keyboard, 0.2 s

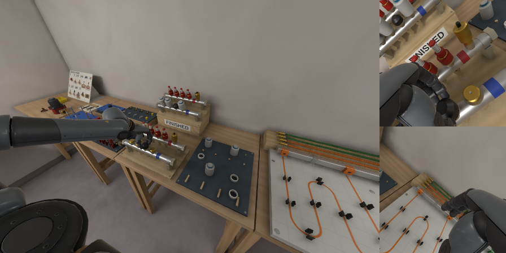R 470 172 101, 0 100 -1, 38 1 93, 96, tips 17 -13 122, 29 106 123, 6 107 125, -18 107 121. L -237 464 490, -4 100 -7, -47 -8 -88, 29, tips 17 -23 123, 26 -69 125, 6 -68 123, -14 -43 56. Base. Head 22 36. Camera 575, 0 58 81, 100 0 0

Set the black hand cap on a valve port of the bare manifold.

L> a1 f1 w1 e15 x15
